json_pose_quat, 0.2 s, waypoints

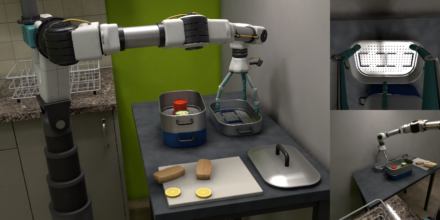R 708 -153 917, 0 0 -100, -78 -63 0, 166, tips 0 -89 199, 78 45 200, -78 45 200. Base. Camera -255 -1407 1527, 41 83 -37, 88 -47 -7
{"arm": {"position": [0.708, -0.153, 0.917], "rotation": [0.000, -0.903, 0.431, 0.001], "gripper": 0.166, "thumb": [0.000, -0.089, 0.199], "index": [0.078, 0.045, 0.200], "middle": [-0.078, 0.045, 0.200]}, "base": [0.000, 0.000, 0.000]}

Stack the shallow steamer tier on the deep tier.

{"arm": {"position": [0.707, -0.155, 0.909], "thumb": [0.000, -0.089, 0.200]}}
